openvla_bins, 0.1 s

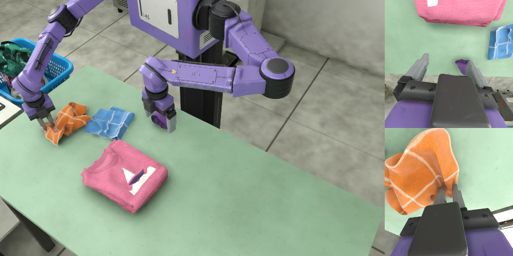R -552 -14 1356, 2 64 77, -80 47 -38, 21. L -105 -25 1168, 1 65 76, -73 -51 44, 94. Base. Camera 1835, 0 -65 -76

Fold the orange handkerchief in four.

129 127 128 128 128 128 42 128 128 128 128 128 128 255 128 128 128
